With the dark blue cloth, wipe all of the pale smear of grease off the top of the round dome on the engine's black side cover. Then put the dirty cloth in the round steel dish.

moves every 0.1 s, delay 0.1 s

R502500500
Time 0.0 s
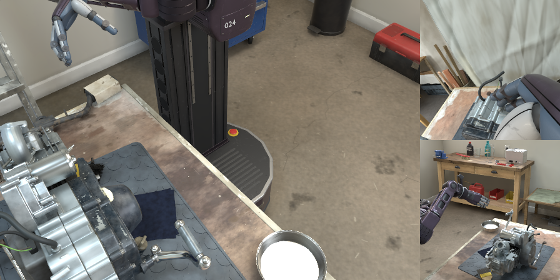C547 R443604410560552440424514436081t513490603i518589604m503590605r489590602l476588586e403616497

Rm500499500
Ri498500500m500484499r500491501l500498501
Ri496500500m500463488r500464495l502480506
Ri496500500m501454468r502447472l505455497
Ri497500500m502466463r502458456l506449473
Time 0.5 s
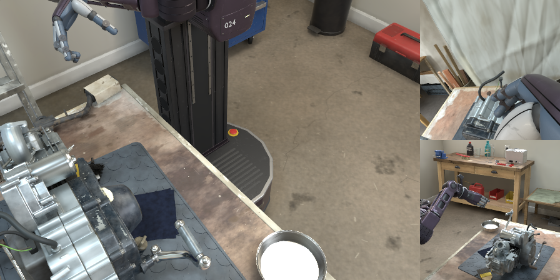C547 R443604410560552440424514436068t513490603i514589604m504551592r489551595l478564591e403617497

Rl503469461
Rr501497483l502491469
Rm500499495l500500489
Rt500501500i500499500m500500496r500501496l500501496
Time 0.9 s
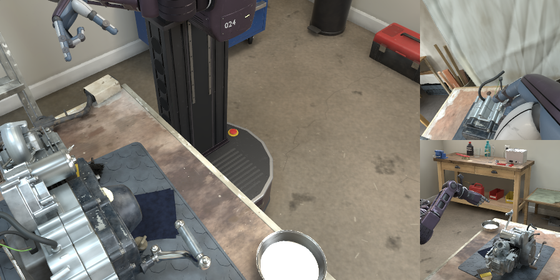C547 R443604410560552440424514436061t513489603i513589604m505536565r492533559l482532552e403617497

R503504497501497504500t500509501i500492501
R506511493503493511500t500518504i500483504m500500498r500500497l501500498
R510522486505488519500t500507501i500494501r500500499l501500499
R514531479507484526500t500516501i500483501m500500499r500500499l500500499
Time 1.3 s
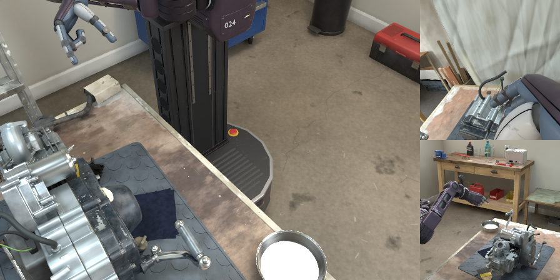C547 R445609408557562447428506430042t513502606i513577607m505536562r492534555l482533550e402615494

R518538474509482530500t501532496i502466495m500500497r500500497l500500498
R522542471509481531500t504547488i505454485
R526546470509480531500t500485498i500520497m500500501r500500501l500500501e505472457
R531550469509480531500t499488502i498517503m500500502r500500502e509473447
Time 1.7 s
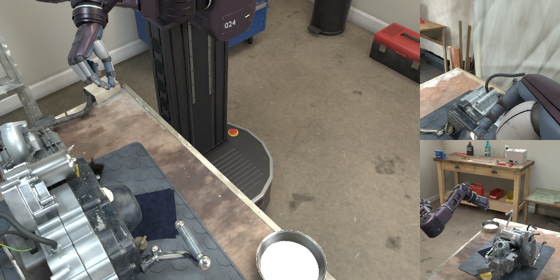C547 R452625397537587468450490414000t514531603i514546603m505536560r492534554l482533549e403608480

R534553472509480531500t498477501i498525502e515473440
R535555477508480531500t499483499i499516499m500500501e520478437
R533557484508481530500i500515499e526482437
R531561490508483528500e530492436
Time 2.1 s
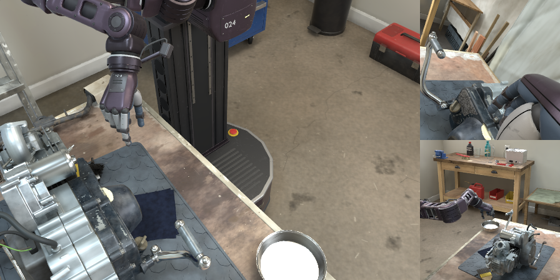C547 R463648389503599485481486403041t512503604i512576606m505536562r492534555l482533550e410598456

R527567497507485525500e531504439
R521573504506486522500e527521446
R513568510505488518500e520533459
R505552513504491514500e512533475
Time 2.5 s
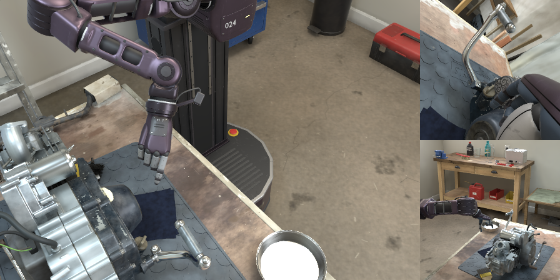C547 R471677390473596492505493400045t512500604i513579605m505536562r492534555l482533550e421605434

R501539514504492512500e509526484
R499528516503493511500e512510486
R498521519503494511500e519492483
R499513516502495507500e519486486
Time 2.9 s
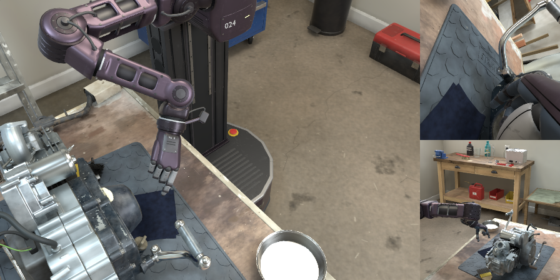C547 R470687395461592492514497401045t512500604i513579605m505536562r492534555l482533550e426611428

R501507510e510492493
Re504496498
hold
hold
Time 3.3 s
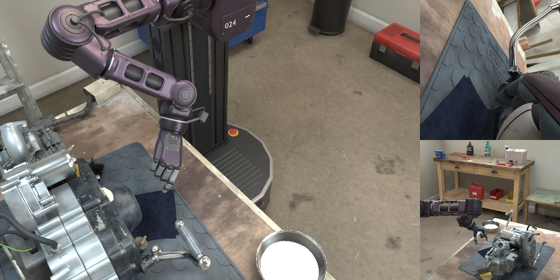C547 R470688397459591492516499401045t512500604i513579605m505536562r492534555l482533550e429608426

R499506495e503501498
R496514489500500501500e506501494
R493521483e510501491
R492524481e516501488
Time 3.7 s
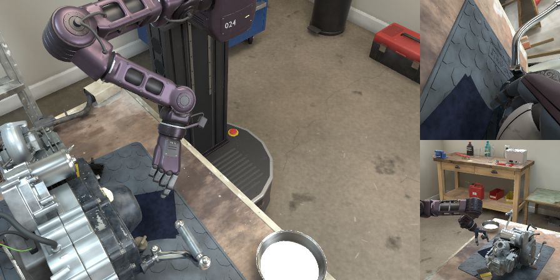C547 R468693393458590492516499401045t512500604i513579605m505536562r492534555l482533550e431609424

R494524484e517500487
R496523488500500500500
R497522491
R497520494
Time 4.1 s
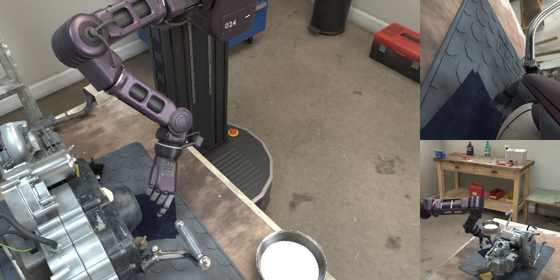C547 R466703388458590493516499401045t512500604i513579605m505536562r492534555l482533550e437611420

R498516497
R500511498
hold
hold
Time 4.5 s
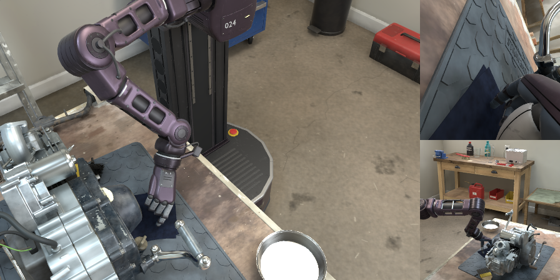C547 R465707387458590492516499401046t511499604i513579605m505536562r492534555l482533550e439614418

R500500501t501501501
hold
Rt502501501
R500501501t501505500i500494500
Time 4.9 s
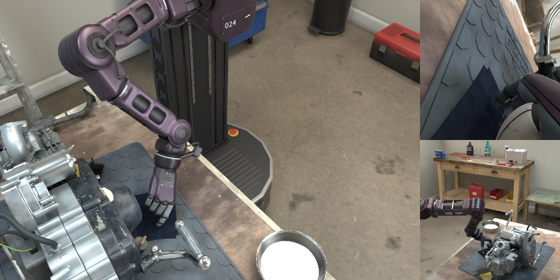C547 R465707387458590493516499401046t512499605i513579605m505536562r492534555l482533550e439614418

Rt501504500
Ri500493500
R500501500500500500500t501505500i500493500
Ri500493500
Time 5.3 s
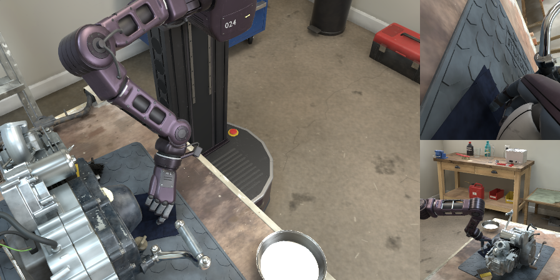C547 R465707387458590493516499401040t511501604i512572605m505536562r492534555l482533550e439614418

Rt501505500
Rt502505500i501494500
Rt502505500
Rt502506500i501495500
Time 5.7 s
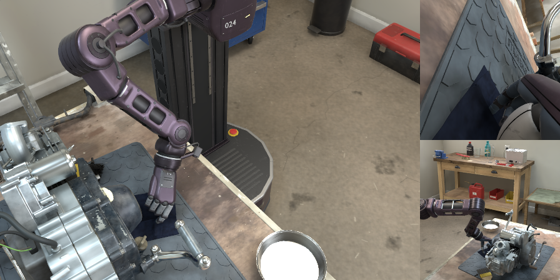C547 R465707386458590493516499401036t511504604i512569605m505536562r492534555l482533550e439614418

Ri501495500
Rt501506501i500495501
Rt501506501
Ri501500500
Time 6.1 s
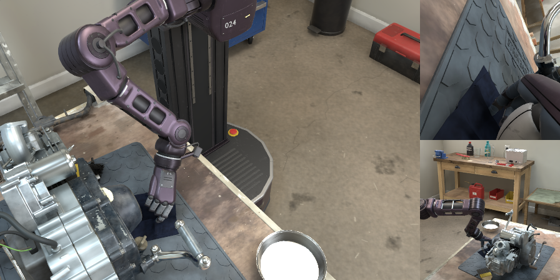C547 R465707386458590492516499401031t511508605i512567606m505536562r492534555l482533550e439614418

hold
Rt502504500
hold
hold
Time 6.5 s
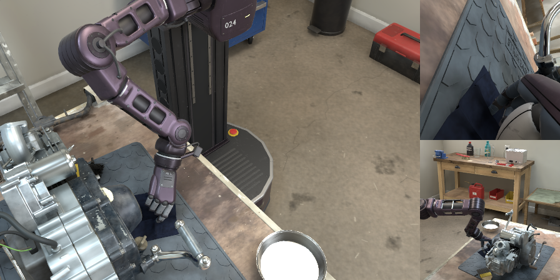C547 R465707387458590493516499401031t511509605i512568605m505536562r492534555l482533550e439613418

Rt502507500i501492500l500500499
Rt502515498i501484498m500500498r500500498l500500498
Rt503522496i503477496m500500497l501500498
Rt503522495i503479495r500500497l501501498
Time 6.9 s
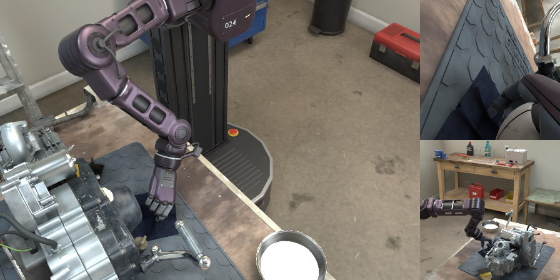C547 R465707387458590493516499401013t512521603i513555604m505536560r492534554l482533549e439614418

Rt503517495i502484495m500500497l501501498
Rt502511497i501490497r500500498l500500498
Rt501506499i500495499m500500497r500500498l500500498
Rt501507498i501493498r500500498l500500498
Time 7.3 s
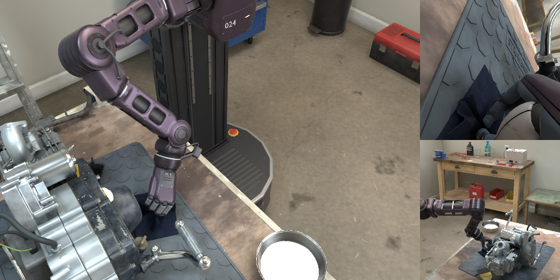C547 R465708387458590493516499401000t513532601i515545602m505536557r492534551l482534546e439614418

R500500501t501510497i501490497m500500497r500500498
R501498501t501509497i501491497r500500498l500500498
R501492501t501507499i501493498m500500498r500501498
R502484502t501504500i501496499m500501498l500501499
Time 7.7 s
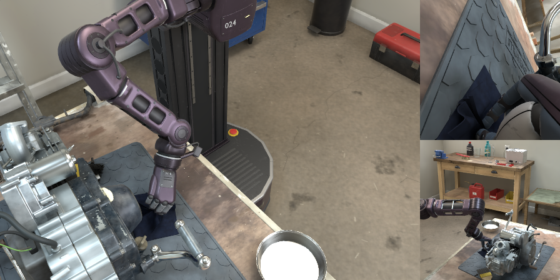C547 R465707387458590493516500401000t513532602i514545603m505537554r492534549l482534544e438613418

R504474503t501503500i501497500l500501499
R505466504r500501499
R504459504i500496499
R502454504t500504499r499501499
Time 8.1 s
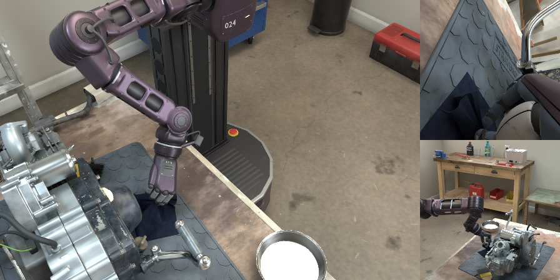C547 R467695388458591493516499401000t513531603i514545604m505537553r492535547l482535543e434606422

R500448504500500501500m500500501
R499445505500500502500r500501500
R498443505t501503499
R498445504500501502500r500500501l500500501
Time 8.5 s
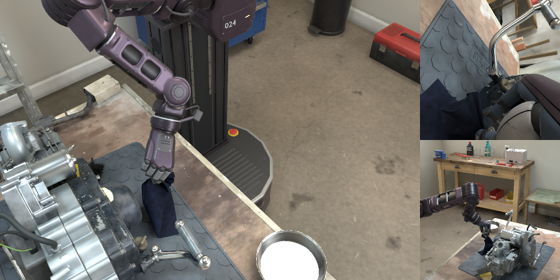C547 R466674389457590492517500401000t513532603i514545604m505537553r492536547l482535543e436585430

R498450504m500500501
R498457503e502468530
R499466503500500501500e494483525
R500476502i500497499e490495517
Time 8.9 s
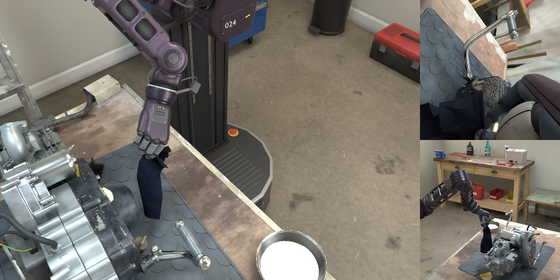C547 R465656391456589493516499401000t513531603i514545604m505537554r491536548l481535544e437571442

R500488501
hold
R501499500
hold
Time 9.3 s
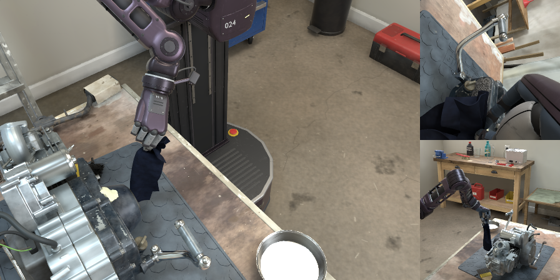C547 R465653391456589493516500401000t513532603i514545604m505537554r491536548l481535544e435571445

hold
hold
R489503496
R476506492
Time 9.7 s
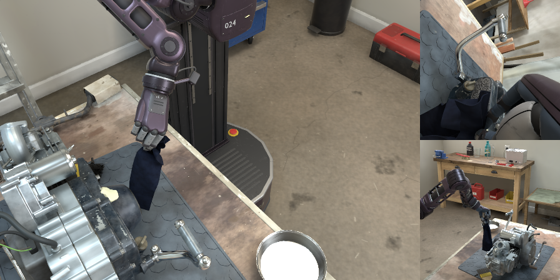C547 R462654390455589493516500401000t513532603i514545604m505537554r491536548l481535544e434571445

R463508487499500500500
R456510485
R457512483
R462515483
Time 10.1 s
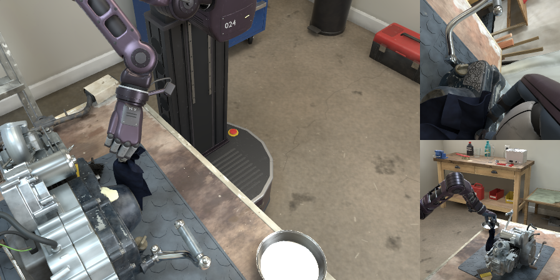C547 R446658384456589492516499401000t513532603i514545604m505537554r491536548l481535544e428574449

R471517484
R479519487
R493518495
R505516502r500500501
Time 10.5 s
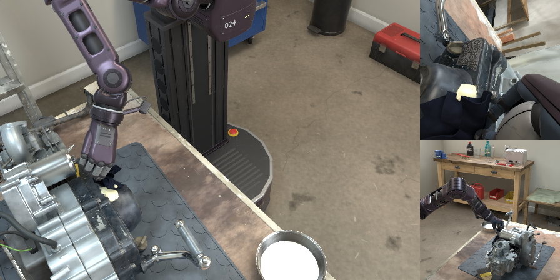C547 R438665379456589492516499401000t513532603i514545604m505537554r491536548l481535544e425580447

R510514506
R509513505
R505510501t500502500i500498500m500500501
R503505498t500501500i500499500l501499501
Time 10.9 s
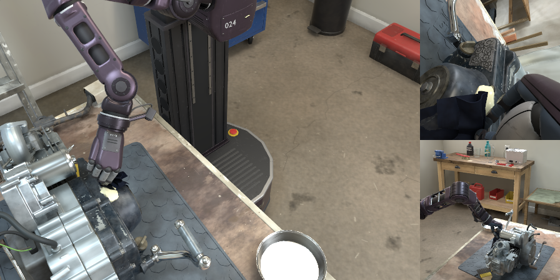C547 R441670381455589492516499401000t513531603i514545604m505537555r492536549l481535544e423584444

R503499496m500500502r500499501
R504498495t500502500l501499502
R504497494
R504497493r500500501
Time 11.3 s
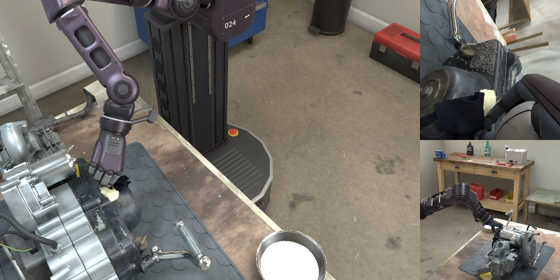C547 R442669379455589492516499401000t513530604i514544604m505537556r492535550l482533546e424585443

R505498494t500503499i500499500
R505498494m500499501
R505498494
R505499494
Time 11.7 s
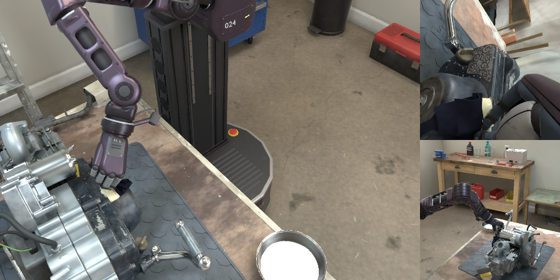C547 R444669377455589492516499401000t513530604i514543604m505537557r492535551l482533546e425586442

R505499494
R505499494
R505500493
R505500494
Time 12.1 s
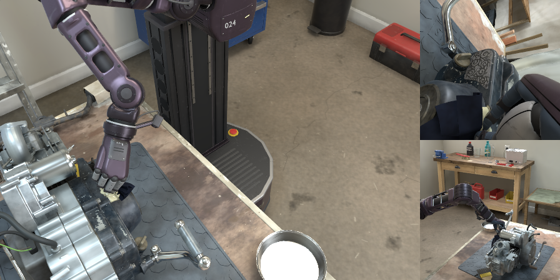C547 R446668374455589492516499401000t512530604i514543604m505536557r492535551l482533546e425587440

R505500494
R505500494
R505501494
R506501495
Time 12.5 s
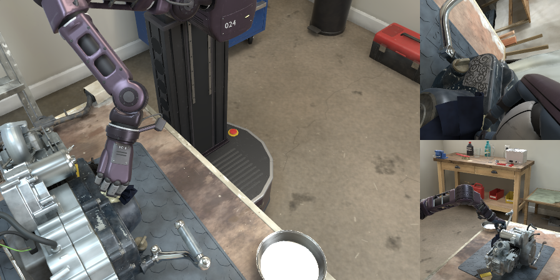C547 R447668372455589492516499401000t512531604i514544604m505536557r492535551l482533546e426589438

R507499497
R507496499
R507489502
R508482504
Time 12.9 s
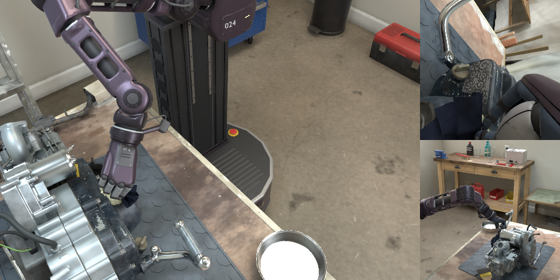C547 R450666371455589492516499401000t512531604i514544604m505536557r492535551l482533546e426589437

R513478504
R518477504
R525477504
R530477505
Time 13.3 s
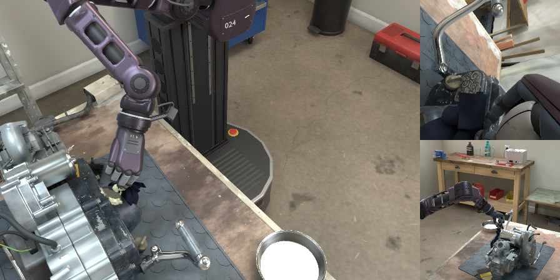C547 R456658372455589492516499401000t512531604i514544604m505536557r492535551l482533546e429584438

R529479504
R525483503
R515490502
hold
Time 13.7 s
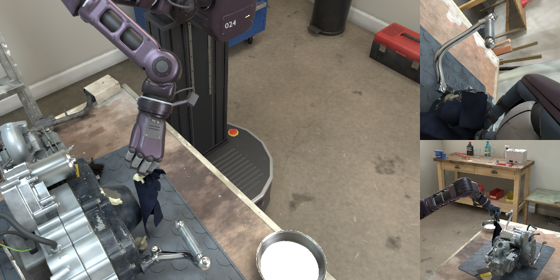C547 R466651374455589492516499401000t512531604i514544604m505536557r492535551l482533546e433581436

hold
hold
hold
hold
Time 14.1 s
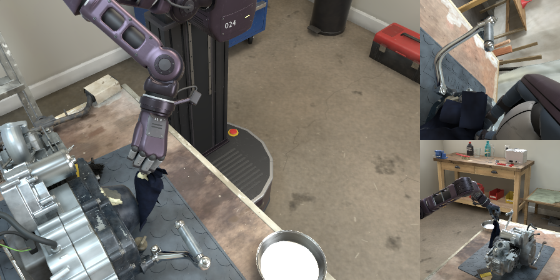C547 R466651374455589492516499401000t512531604i514544604m505536557r492535551l482533546e433581436

R493507494
R485515487
R479522483
R479524483
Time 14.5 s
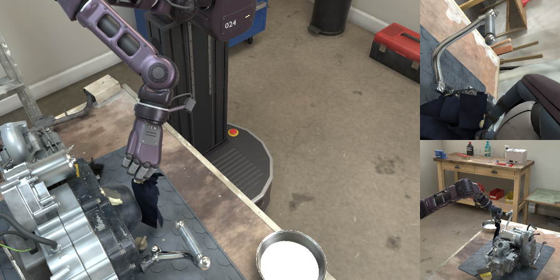C547 R461656369455589492516499401000t512531604i514544604m505536557r492535551l482533546e431584435

R482525486
R485524489
R489522492
R494518495
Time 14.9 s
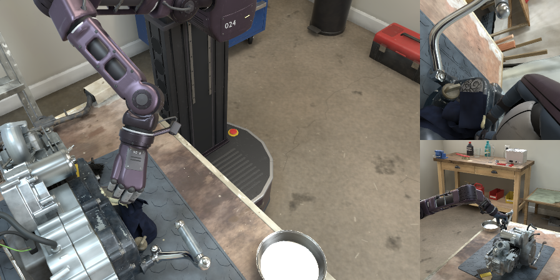C547 R454666364455589492516499401000t512531604i514544604m505536557r492535551l482533546e429591432

R497516498
R499513500
R498507502
R495501504
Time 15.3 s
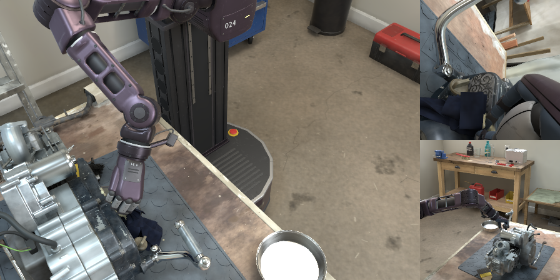C547 R453671364455589492516499401000t512531604i514544604m505536557r492535551l482533546e428595431

R495497505
R495496506
R495496506
R495496507
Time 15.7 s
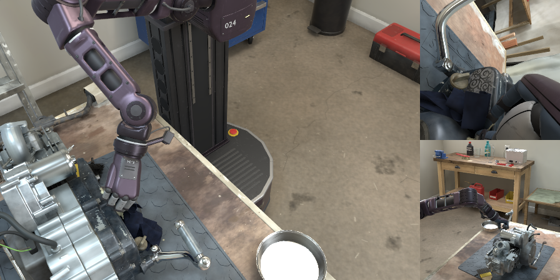C547 R451670366455589492516499401000t513532604i514544605m505536557r492535551l482533546e428593433

R496497508
R496497508
R496497507
R495498507
